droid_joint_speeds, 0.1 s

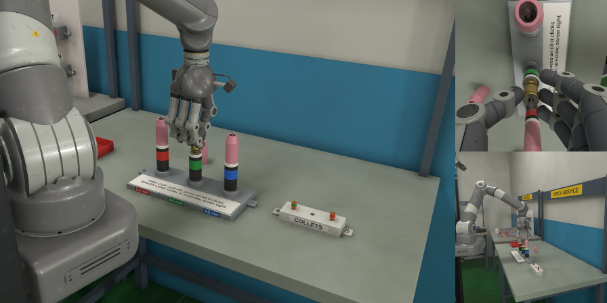R joints -77 33 -77 118 19 70 133, 490 112 151, 0 0 -100, -99 -14 0, 20, tips 0 -23 176, 30 20 178, 0 20 179, -30 20 178. Torso joints 716. Camera -243 -601 570, 70 58 -41, 65 -76 3

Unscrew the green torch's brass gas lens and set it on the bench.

[0.02, -0.01, 0.02, -0.01, 0.00, 0.00, -0.03, 0.97, 0.000, 0.000, 0.000, 0.000, -0.038, 0.001, 0.000, -0.012, 0.006, 0.000, -0.038, 0.001, 0.000]
